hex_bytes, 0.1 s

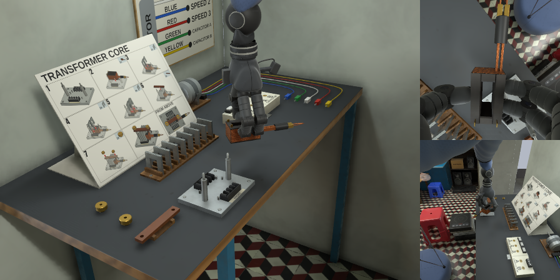R 62 454 928, 1 100 0, 23 0 -97, 39, tips 0 -35 159, 15 27 160, -15 27 160. Camera 1390, -2 46 89, 100 5 0

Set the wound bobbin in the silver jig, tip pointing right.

78285A7FE8057F76F8D69800800800800800800800800800
